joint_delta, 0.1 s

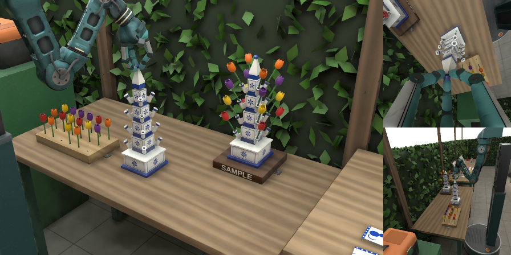R joints 15 7 138 -21 -106 -146, 405 -110 385, 18 8 -98, -51 86 -3, 11, tips 0 -14 152, 12 7 153, -12 7 152. Torso joints 834. Base. Camera -561 -1070 836, 71 54 -45, 60 -80 -1

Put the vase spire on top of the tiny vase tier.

R502490492503518507489t500506497i492495496m507496496 B500500500
